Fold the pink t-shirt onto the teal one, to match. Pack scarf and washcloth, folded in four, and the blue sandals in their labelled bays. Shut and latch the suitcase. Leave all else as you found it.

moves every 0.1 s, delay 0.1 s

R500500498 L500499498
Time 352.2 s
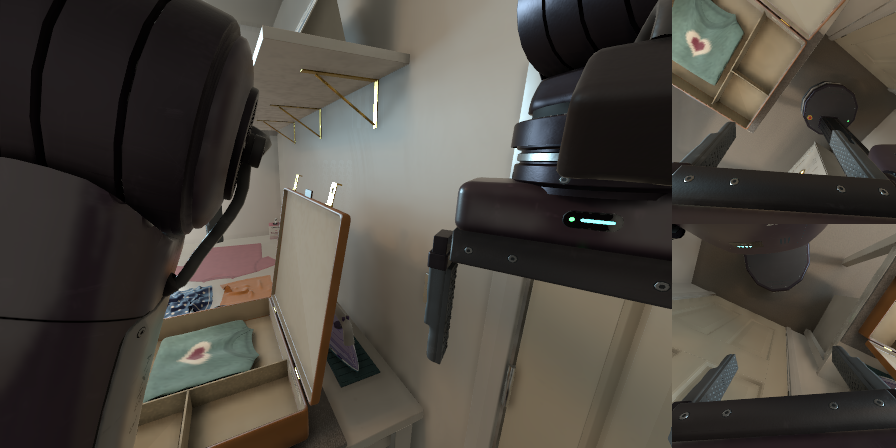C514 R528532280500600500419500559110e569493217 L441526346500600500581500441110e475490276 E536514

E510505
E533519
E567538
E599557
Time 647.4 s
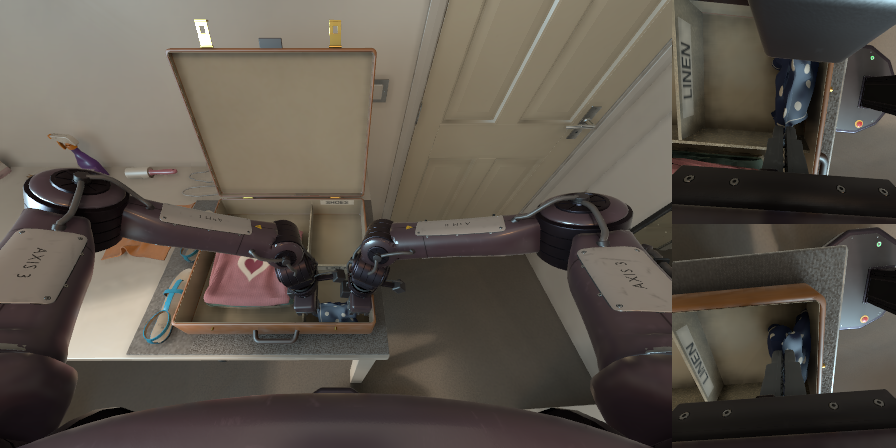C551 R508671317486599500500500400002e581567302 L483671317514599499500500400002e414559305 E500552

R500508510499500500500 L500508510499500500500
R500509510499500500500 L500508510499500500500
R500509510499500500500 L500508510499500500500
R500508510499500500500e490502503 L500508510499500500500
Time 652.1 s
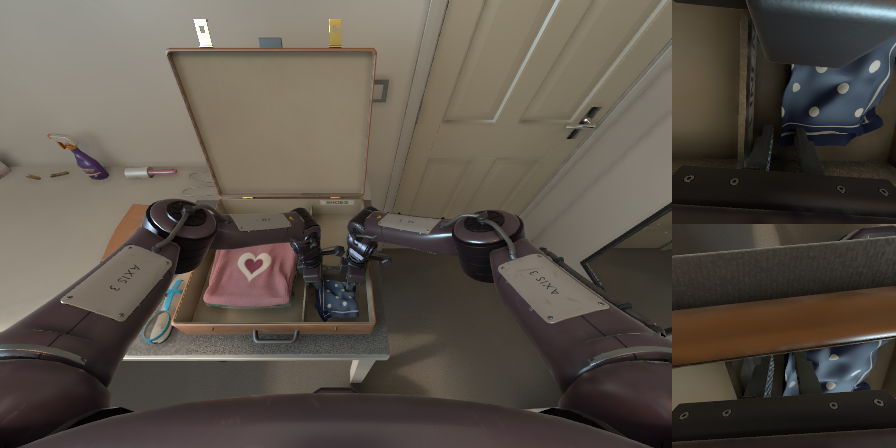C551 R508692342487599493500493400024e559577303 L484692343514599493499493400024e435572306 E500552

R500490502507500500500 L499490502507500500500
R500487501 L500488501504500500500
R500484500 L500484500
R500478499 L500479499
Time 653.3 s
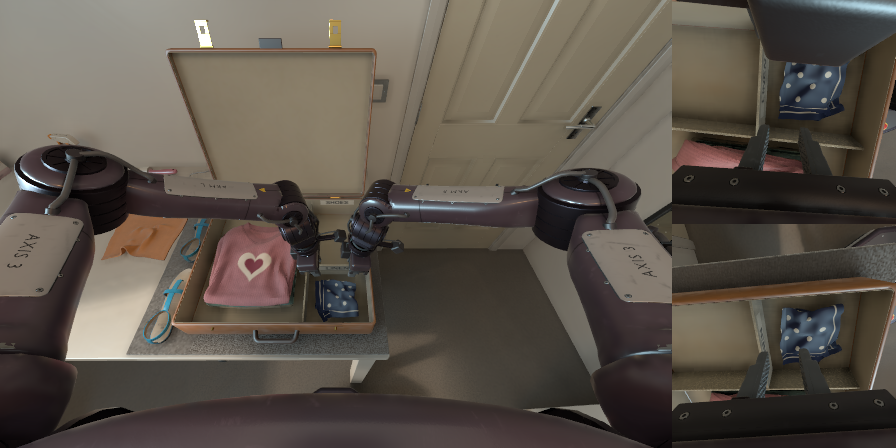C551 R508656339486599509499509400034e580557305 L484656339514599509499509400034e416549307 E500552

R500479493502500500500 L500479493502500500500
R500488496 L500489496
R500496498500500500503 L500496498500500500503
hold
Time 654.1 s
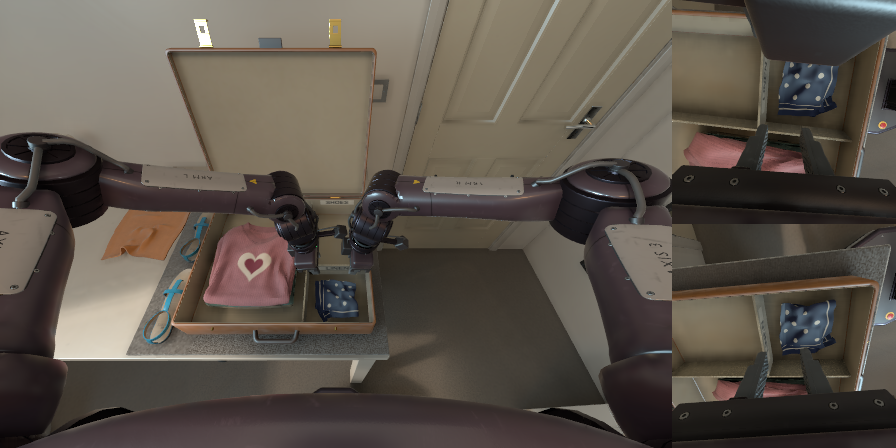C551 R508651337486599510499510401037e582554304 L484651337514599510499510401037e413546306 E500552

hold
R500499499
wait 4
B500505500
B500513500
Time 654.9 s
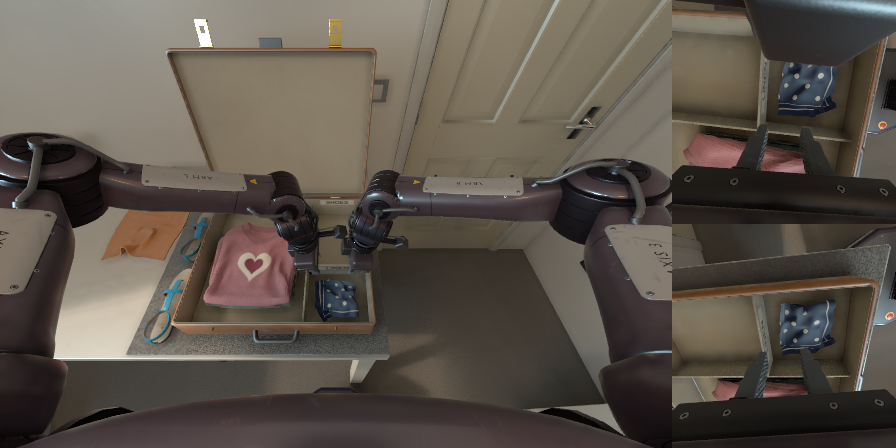C551 R508651337486599510499510401037e581554304 L484651337514599510499510401037e413547306 E500552

B501524500
B501533500
B501542501
B501549501
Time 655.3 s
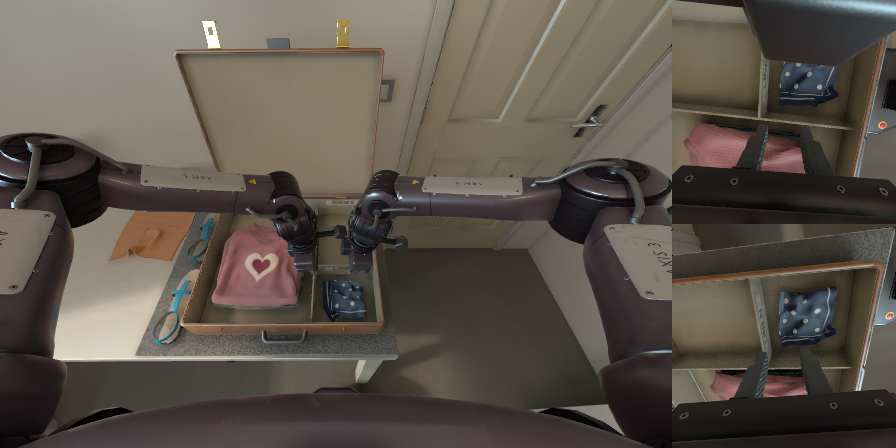C551 R507651337486598510499510401037e577554305 L483651337514599510500510401037e409546306 E500552

B501554500
B501557500
B502560500
B502560500
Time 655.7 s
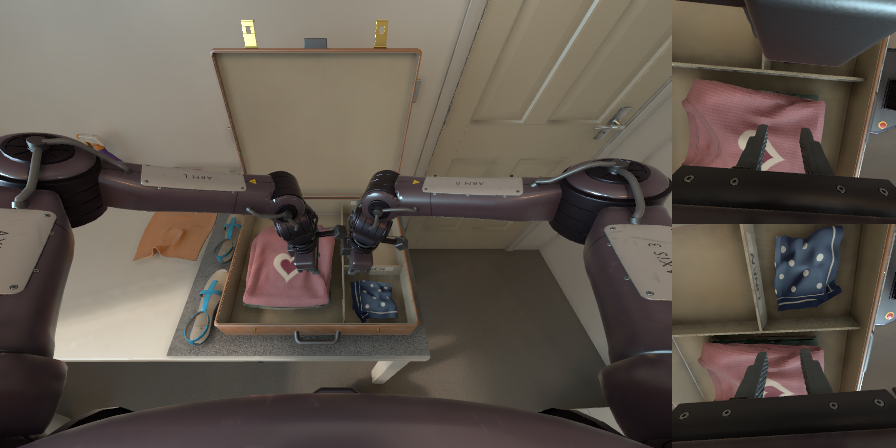C551 R508651337486599510499510401037e578554305 L484651337514599510499510401037e410546307 E500552

B501558501
B501556501
B501552501
B501546500
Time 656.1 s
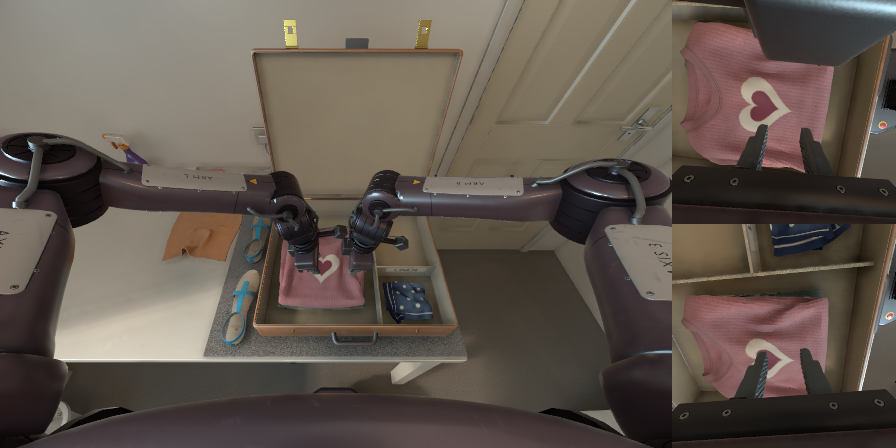C551 R508651337487599510499510401037e579554304 L484651337514598510499510401037e411547306 E500552

B501538500
B501530500
B501521500
B500511500
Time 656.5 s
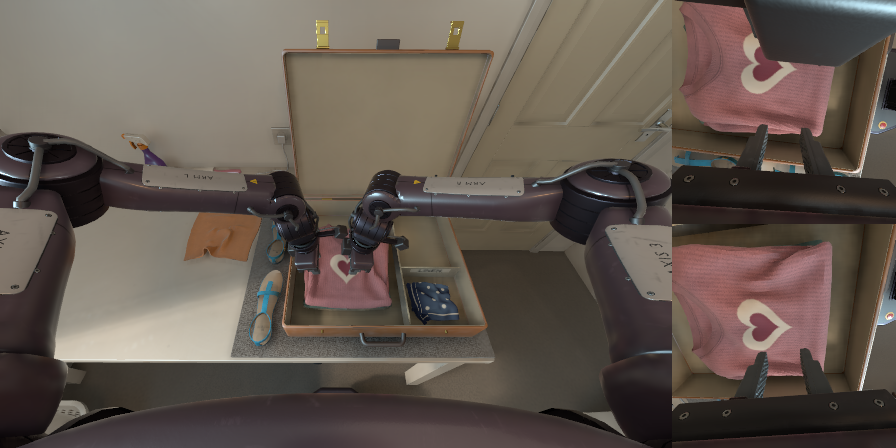C551 R509651337487599510499510401037e583554304 L485651337514598510499510401037e414547306 E500552

B501504500
B502506500
B505514500
B508523500
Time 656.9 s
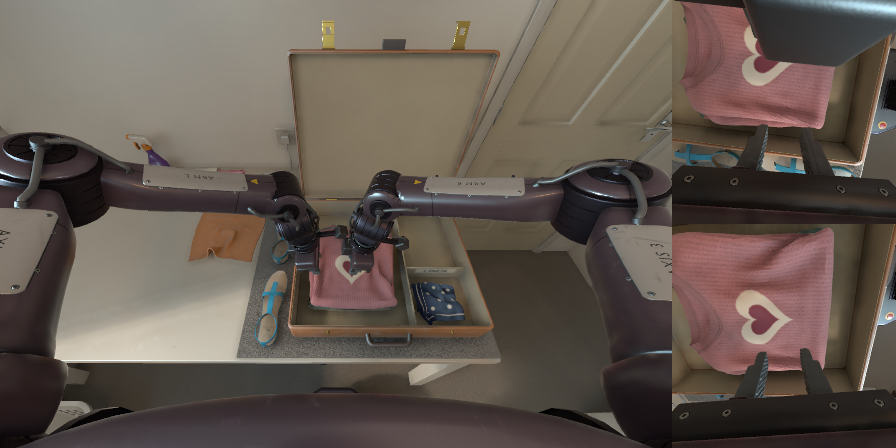C551 R508651337486598511499511401037e579554305 L484651337513599510499510401037e411547307 E500552

B511531500
B512538500
B514544500
B517549500
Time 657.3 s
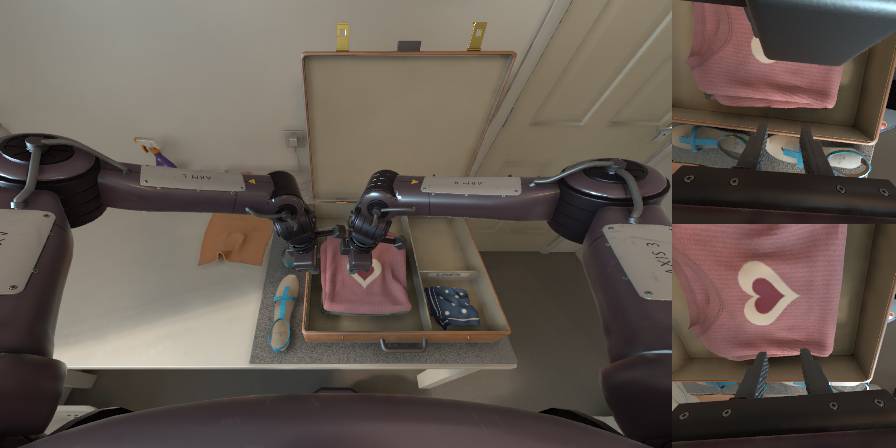C551 R508651337486599510499510401037e581554304 L484651337514599510500510401037e413547306 E500552

B518553500
B519557499
B520560499
B521562500
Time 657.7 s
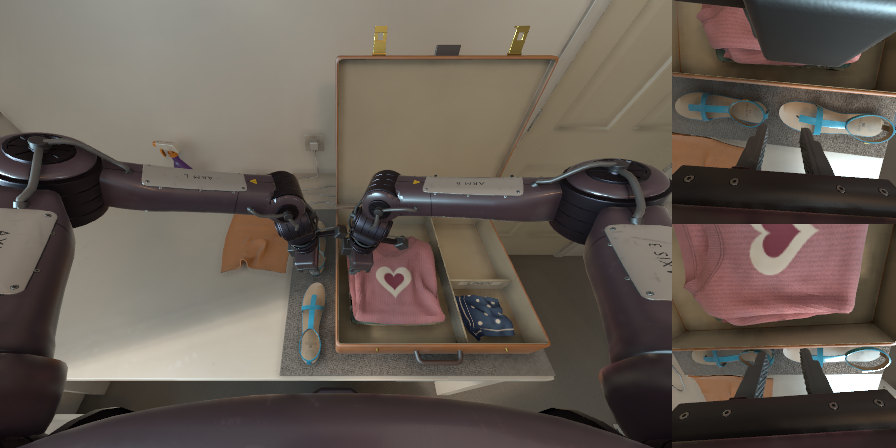C551 R508651337486598510499510401037e581554304 L484651337514599510499510401037e413547306 E500552

B521563501
B521563500
B521561499
B520558500
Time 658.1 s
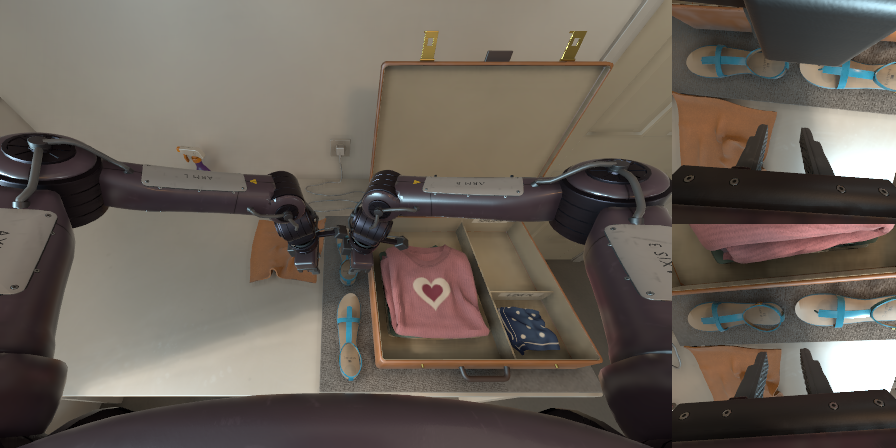C551 R508651337487599510499510401037e579554305 L484651337514599510499510401037e411547307 E500552

B519555500
B518552500
B516547500
B514541500
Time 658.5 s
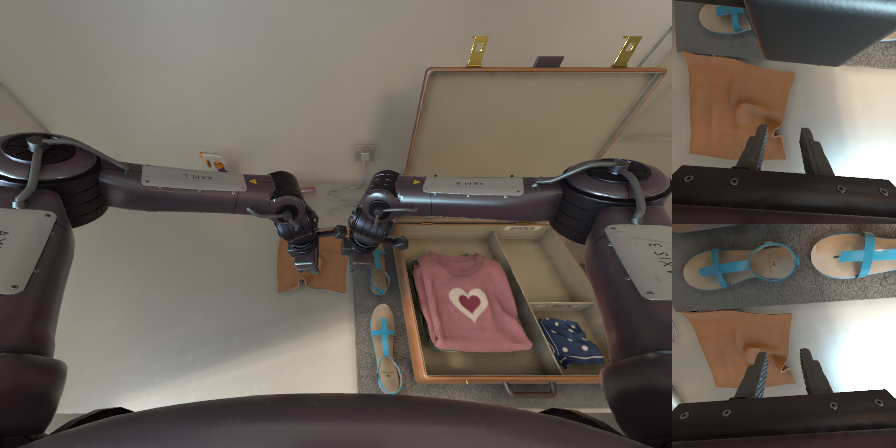C551 R508651337487599510499510401037e580554305 L484651337514598510499510401037e411546307 E500552

B511534500
B509528500
B507521500
B504512499
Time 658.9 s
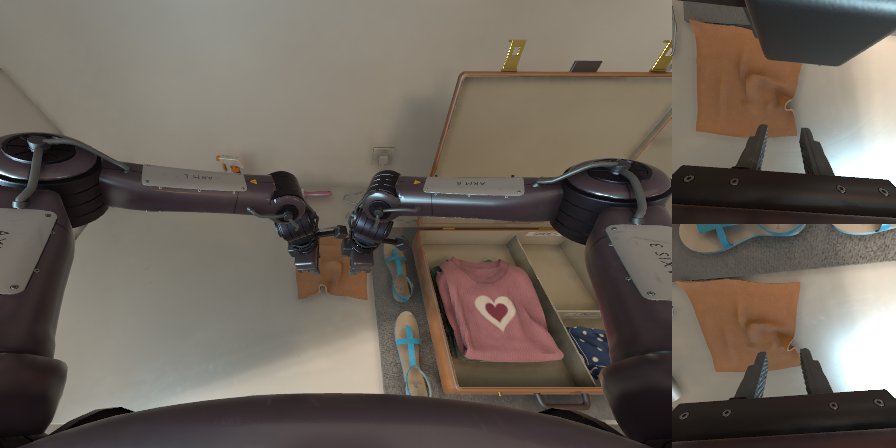C551 R509651337487599510499510401037e582554304 L485651337514598510499510401037e414546306 E500552

B502505500
hold
hold
hold
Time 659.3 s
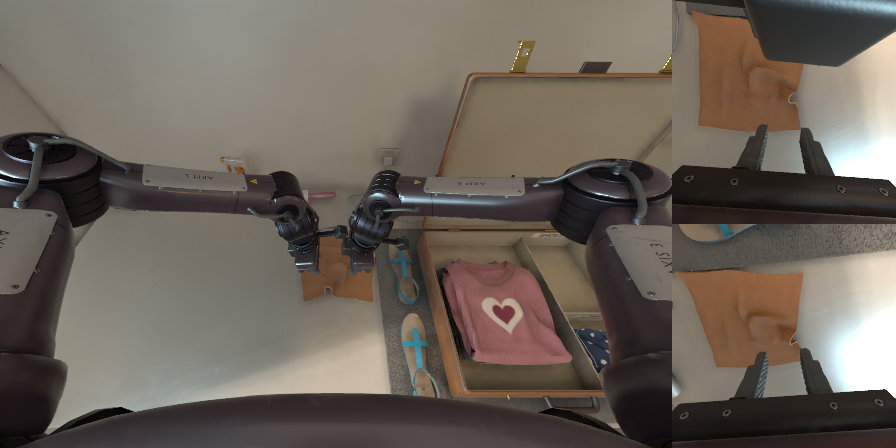C551 R509651337486599510499510401037e582554304 L484651337514599510499510401037e414546306 E500552

hold
hold
R499501499 L499501499
R500507499e498508501 L500507499e502509501
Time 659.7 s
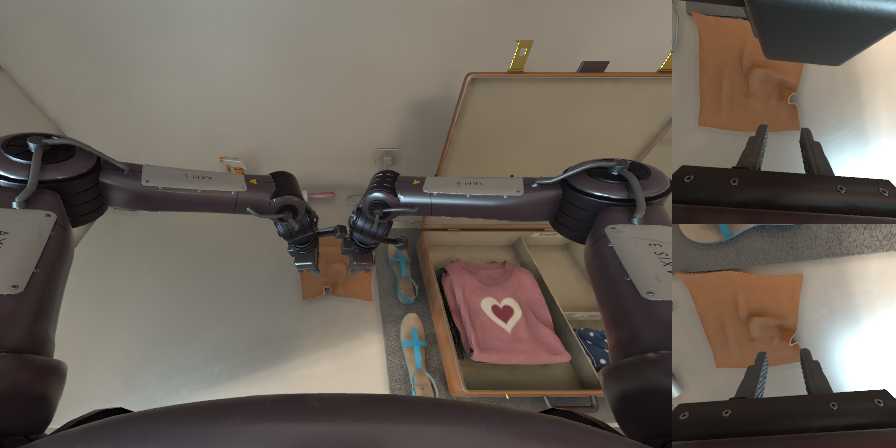C551 R508651337486599510499510401037e582555304 L484651337514599510500510401037e413547306 E500552

R501515499e499517501 L501515499e502517501
R501522499e499524500 L501522499e501524500
R500525499e498524500 L500525499e502525501
R500523499e497522501 L499523499e502522501
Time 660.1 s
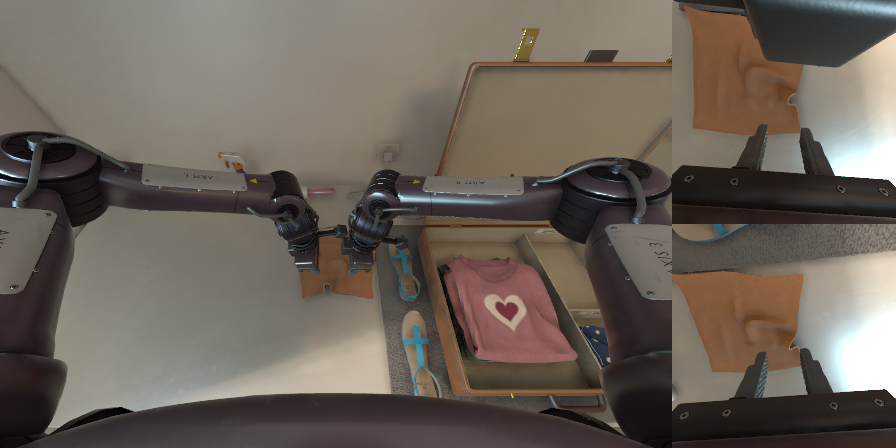C551 R508652337486599510499510401037e581556304 L484652337514599510499510401037e414549306 E500552

R500519499e498521501 L500520499e502521501
R500520499e499522501 L500520498e501522501
R500521499e499523500 L500520498e501523500
R500518499e498520501 L500517499e501520500
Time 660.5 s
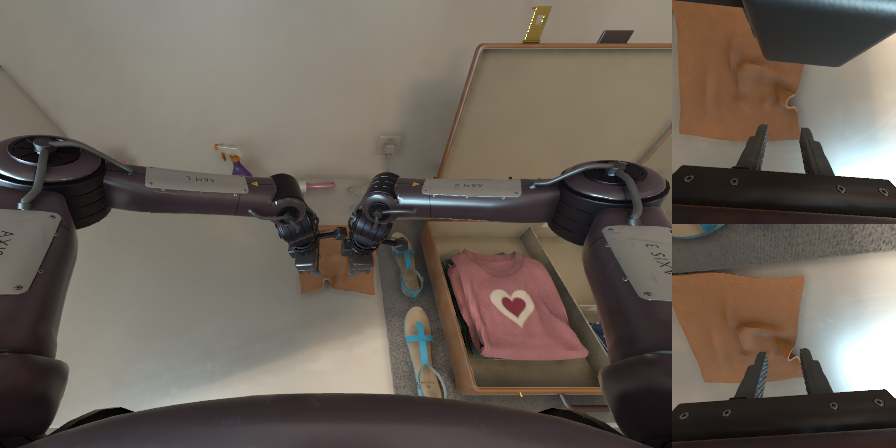C551 R508652337486599510499510401037e581556304 L484652337514599510499510401037e414549306 E500552

R500512499e499516501 L500512500e501516500
L500505499
hold
hold
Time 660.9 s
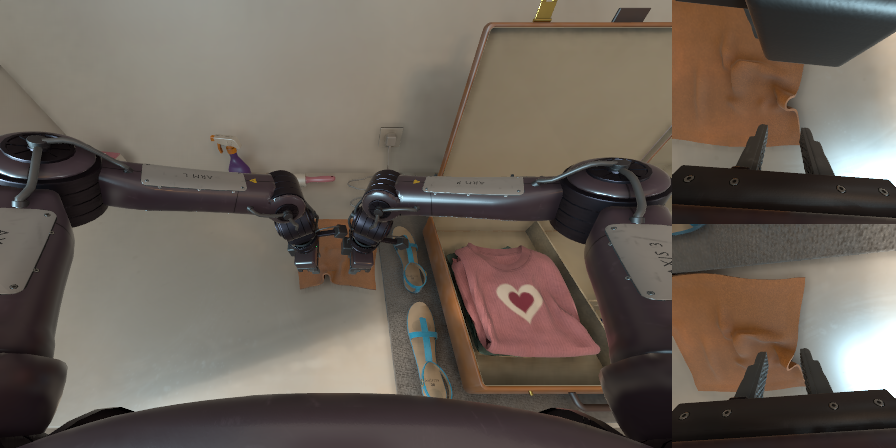C551 R508650337486598511499510401037e582554304 L484650337514599510499510401037e413546306 E500552

L500501498
hold
hold
R503500498500496499500 L498500498499496500500
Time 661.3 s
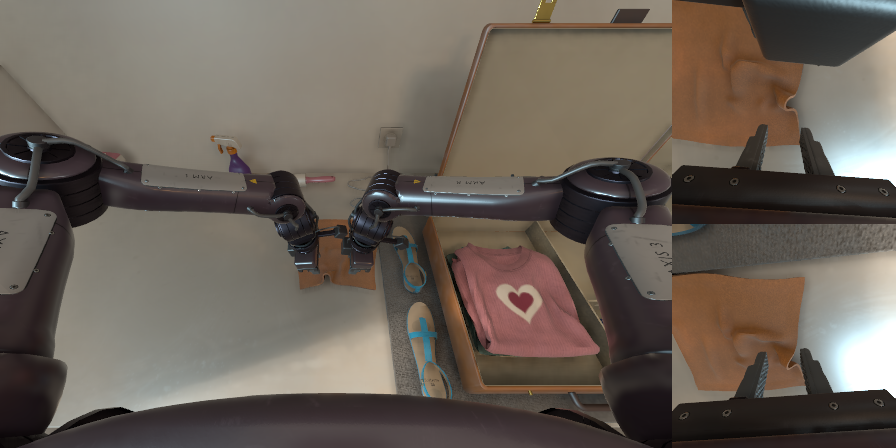C551 R508650337486599510499510401037e582554304 L484651337514599510500510401037e413546306 E500552

R506500496500492499500 L496500497499492500500
R508500495501489498500 L494499496499489500500
R509500495501487497500 L493499494498487500500
R510500495500486497500 L492500494497485501500
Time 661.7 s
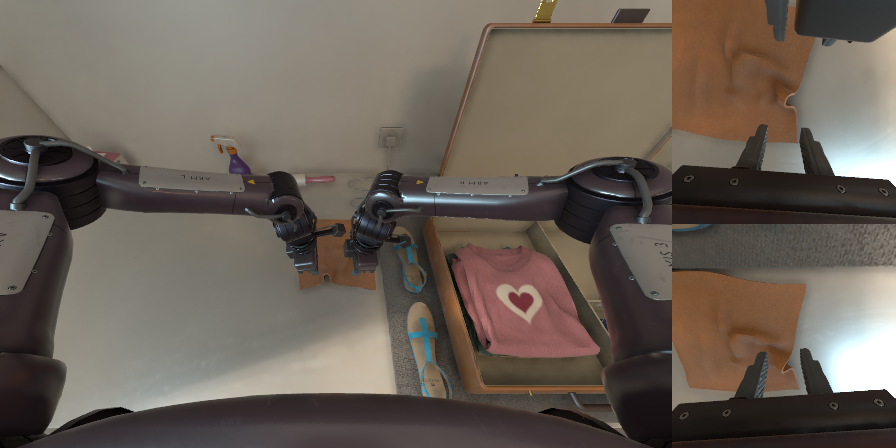C551 R511651336488599509513511401037e583553304 L482650336513599510513508401037e411548306 E500552

R510500495500485498500 L493501496498485501500
R509501495501485498500 L494501496498485501500
R509501495501486497500 L494501495497485500500
R508501496500486497500 L494501495498486500500
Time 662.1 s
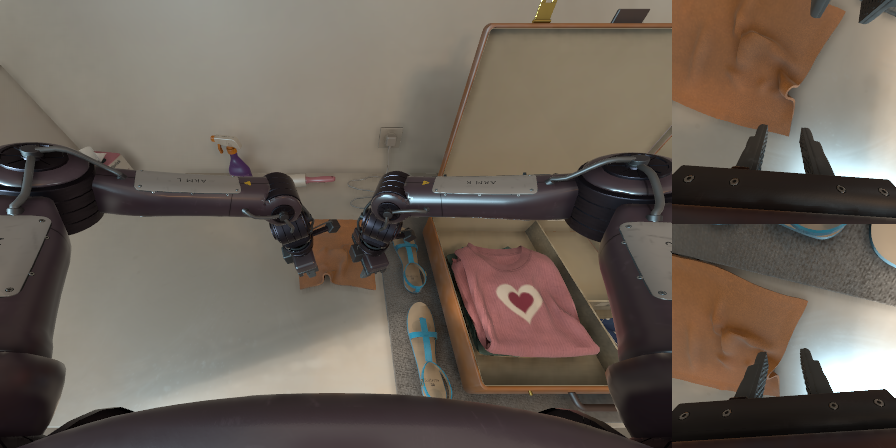C551 R515651334489599507535511407037e585551303 L479651334509599509535505406037e410550305 E500552

R507501496500486497503 L495502496498486501503
R507502496501486497500 L496502496498485501500e502501501
R506502497501486497500 L496501497498485500500
R505501498500485498500 L497501497498486500500
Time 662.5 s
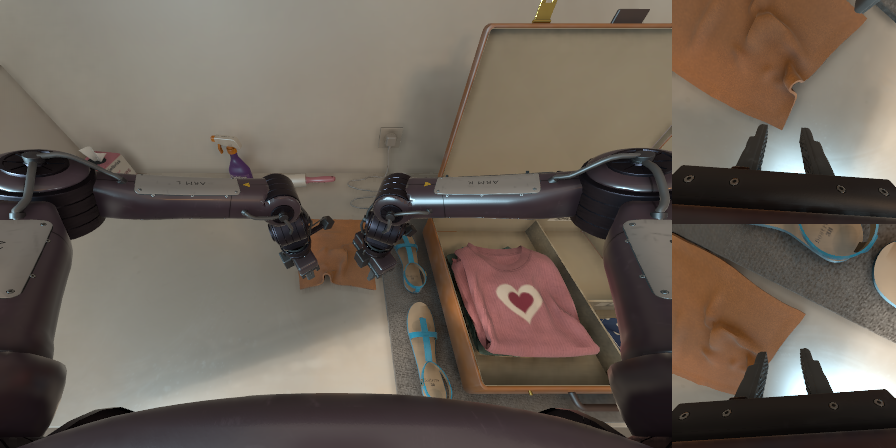C551 R518652333493600506554509417040e585550303 L477652333507600507555502416037e410551305 E500552

R504501498500485498500 L498502497497486501500
R503502499500486498500e492495504 L499502499498485501500
R501502499500486498500 L499502499498485500500
R501502499500485498500 L500503498498486500500
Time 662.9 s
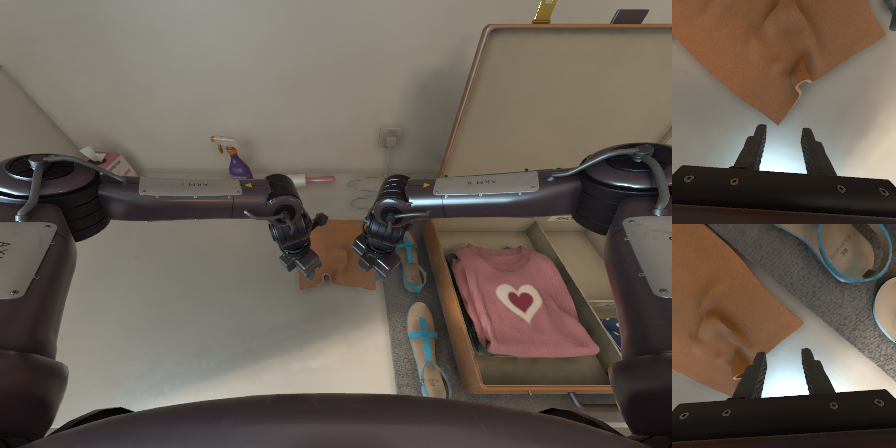C551 R520653333495600504572507431040e583547304 L476653333505600505572500431040e410553305 E500552

R501503499500485498500 L499503499499485501500
R502504499500486499500 L500503499499485501500
R501504499500486499500 L501504499499485500500
R501504500500485499500 L500505499499486500500
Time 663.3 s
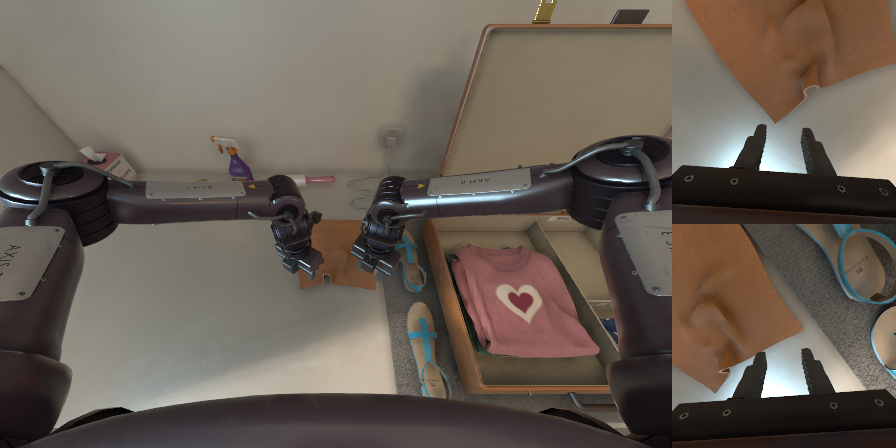C551 R520655332496600503586505449040e581547305 L476655333503600504586499449040e412556305 E500552

R501505500499485499500 L499505499499486501500
R501506499499485499500 L500505499499485501500
R501506499500485499500 L501505500499485500500e506504502
R501506499500486499500 L500506499499485500500
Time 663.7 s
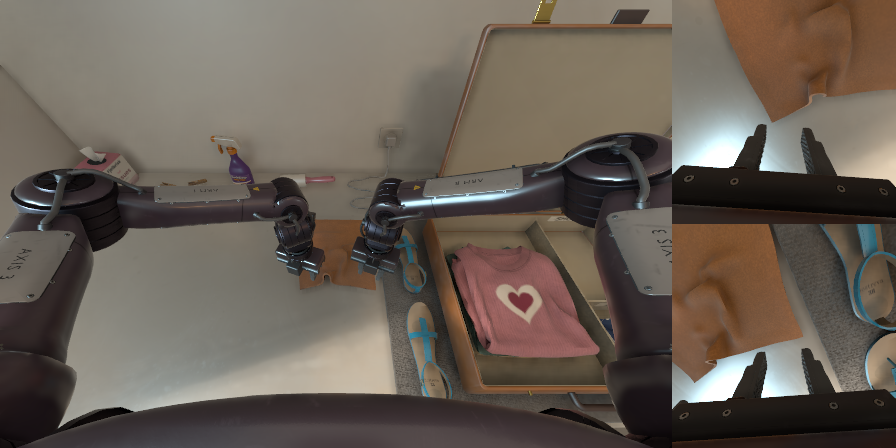C551 R521658333497600501595503470040e579547306 L476657333501600502595499470040e413558305 E500552

R500506499500486499500 L501506499499486501500
R500506499500486498500 L501506499499487501500
R500505499499488498500 L501506500499488500500
R500504499499491499500e491499504 L500505500499490500500
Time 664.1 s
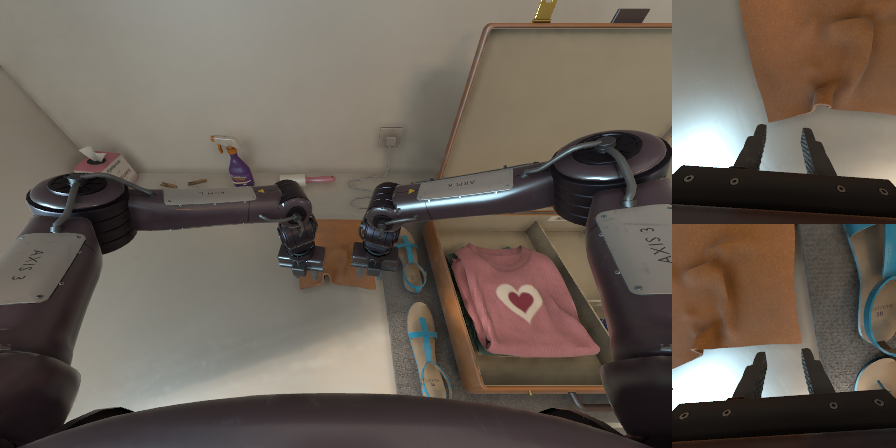C551 R521660333499600500600501491040e575547307 L477660333500600501600500491040e415561305 E500552

R500503499500493500500 L500503500500493500500
R500501499 L501501499500496500500
R501500499500499500500
hold
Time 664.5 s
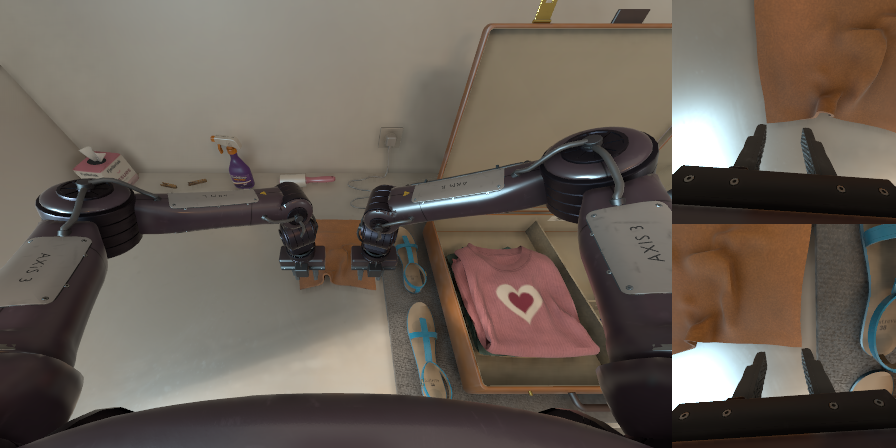C551 R521662333500600500600500499040e574546307 L477662333500600500600500500040e415562305 E500552

hold
hold
R500499499
hold
R499499499
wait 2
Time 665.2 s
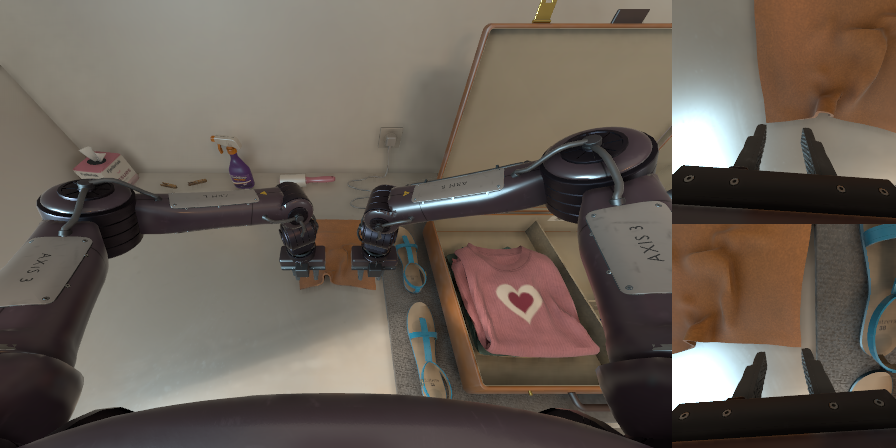C551 R521662333500600500600500499040e574546307 L477662333500600500600500500040e415562305 E500552

hold
R500505500 L500505501
R501511500 L500511502
R501517501 L499516502
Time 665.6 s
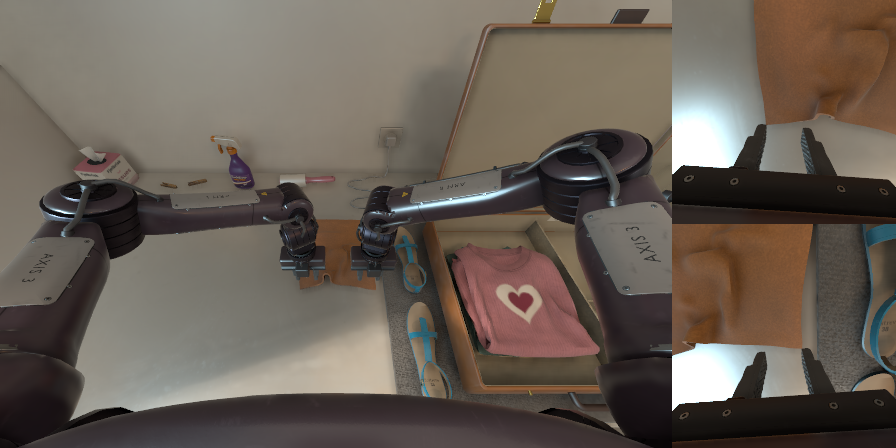C551 R521664333500600499600500499040e573548308 L477664334500600500600500500040e416564305 E500552

R500520501501500500500 L499519502
R500519500 L500519501
R500516500 L500517500
R500513499 L500513499
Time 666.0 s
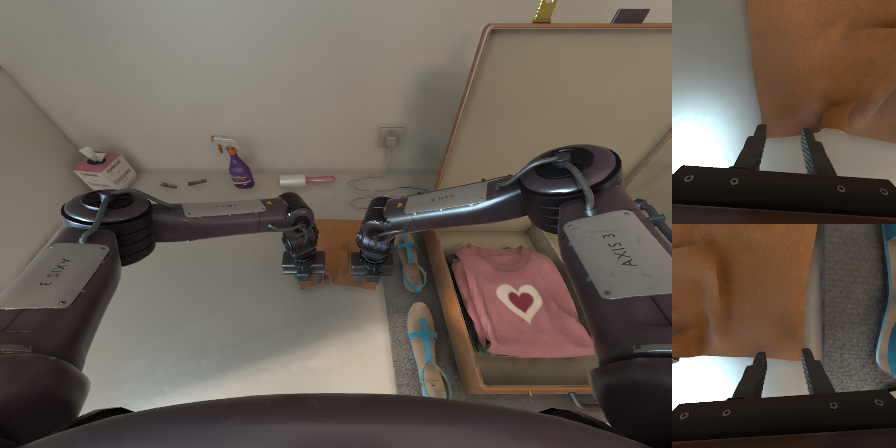C551 R521673334500600500600500499040e571554308 L477673335500600500600500500040e419568305 E500552

R500510499 L500510499
R500505498 L500505499
R500501499
hold
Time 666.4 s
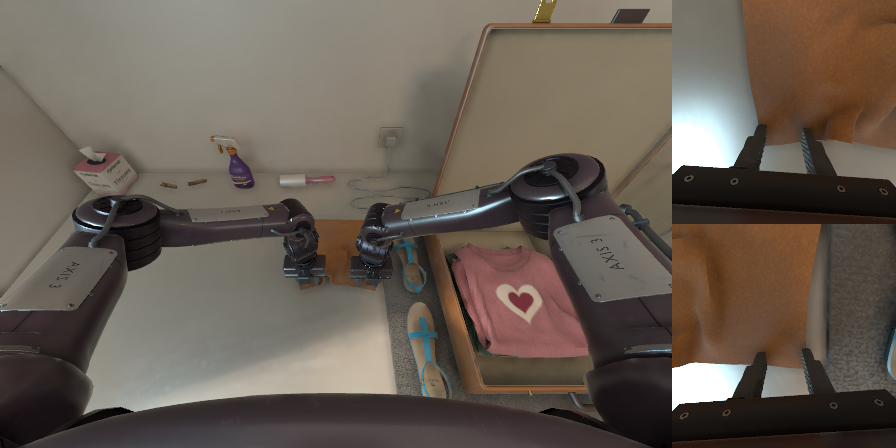C551 R521676334500600500600500499040e570556308 L477676335500600500600500500040e419570305 E500552

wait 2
R500501499 L500500499
R500502499 L500501499
R501503499 L500501499
R501503499 L500501499
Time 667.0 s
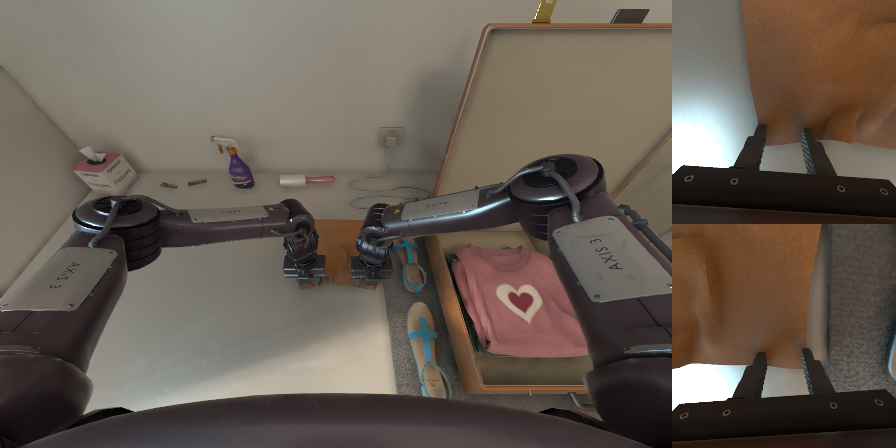C551 R521676334500600500600500499040e570556308 L477676335500600500600500500040e419570305 E500552

hold
L500502499
hold
R501502499500500500495 L500501499500501500495
L500502499
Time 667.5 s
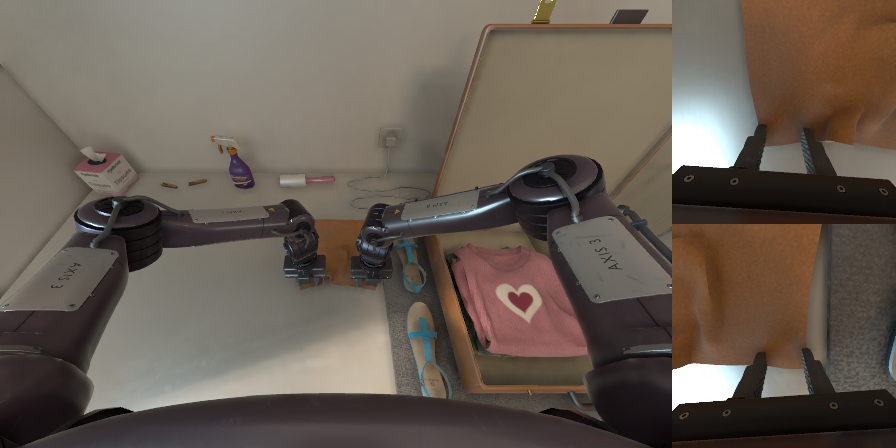C551 R521676334500600500600500499040e570556308 L477676335500600500600500499040e420570305 E500552

hold
hold
R501502499500500499495 L500501499500500500495
hold
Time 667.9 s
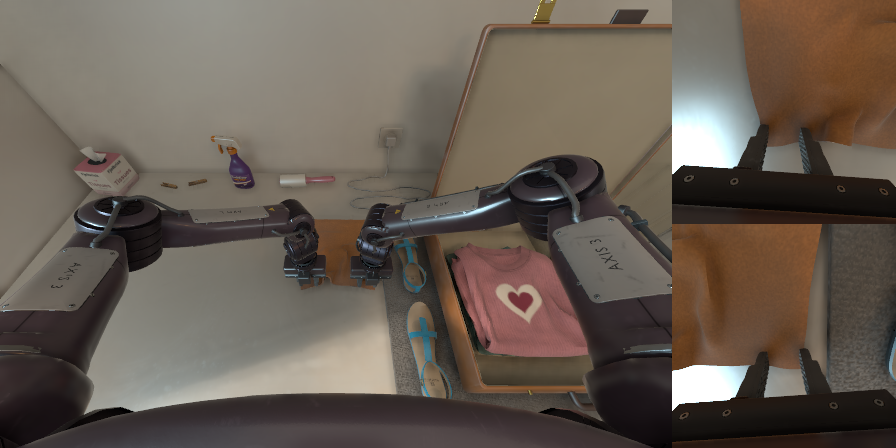C551 R521676334500600500600500500031e570556308 L477676335500600500600500499030e420570305 E500552

R501502498500500500496 L499502499500500500496
hold
R501502498500500500495 L500501499500499501496
hold
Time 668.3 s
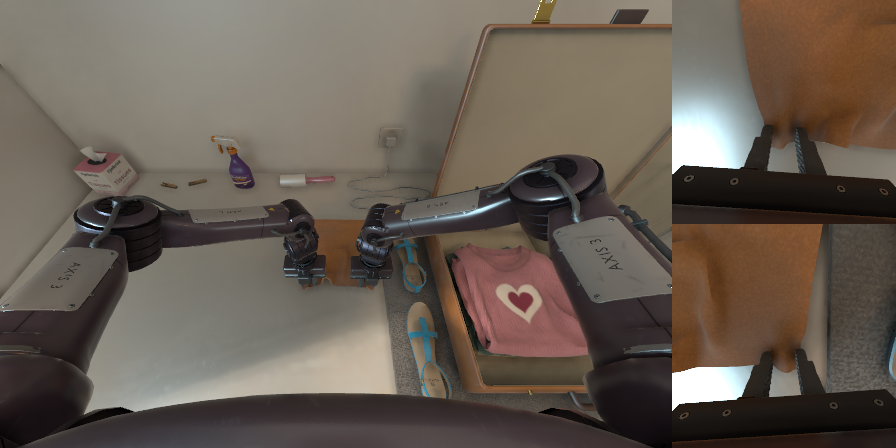C551 R521676334499600501600501500022e570556308 L477676335500600500600500499022e420570305 E500552

R501503498499500499496 L500502499500500500495
hold
R501502499500500500495 L499501498500500500496
hold
